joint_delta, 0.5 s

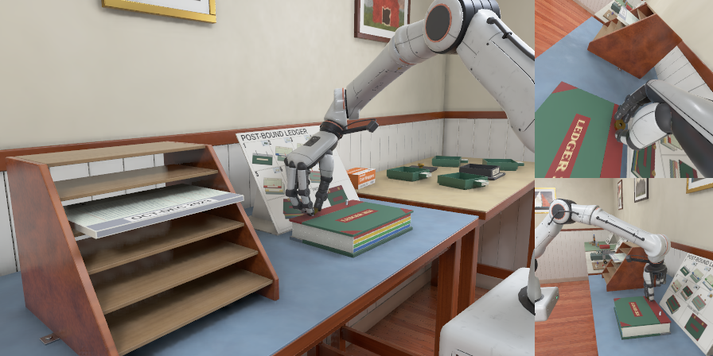R joints 22 42 73 10 91 -141, 674 -106 82, 1 0 -100, 18 98 0, 18, tips 17 44 177, 37 82 179, 13 86 178, -14 59 88, -31 58 80. Torso joints 473. Base. Camera -50 674 351, 74 -65 -18, -66 -75 -2

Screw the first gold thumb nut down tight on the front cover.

R500500502501499500484t512516496i490497498m492486498r500500500l500500500 B500500500
